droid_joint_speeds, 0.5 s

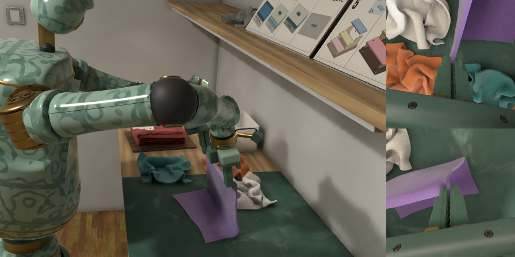R joints 120 31 -120 99 -101 66 -134, 554 -131 171, 21 13 -97, 2 -99 -13, 2. L joints 73 26 -59 98 103 -131 17, 550 128 153, 21 1 -98, -98 -2 -21, 3. Torso joints 272. Base. Camera 240 -1108 693, 20 92 -35, 98 -19 5

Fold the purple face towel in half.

[-0.18, -0.12, 0.03, -0.41, 0.19, 0.02, -0.52, 1.00, 0.01, -0.05, -0.03, -0.10, -0.07, 0.03, 0.11, 1.00, 0.000, 0.000, 0.000, 0.000]
